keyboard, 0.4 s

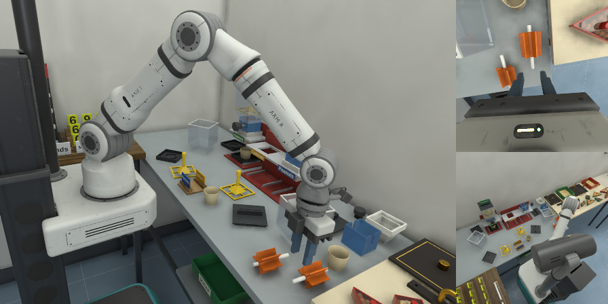R 208 480 576, 0 100 0, 43 0 -90, 34. Base. Camera 585, 3 38 93, 100 -7 0

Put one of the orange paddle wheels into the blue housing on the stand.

> f9 s1
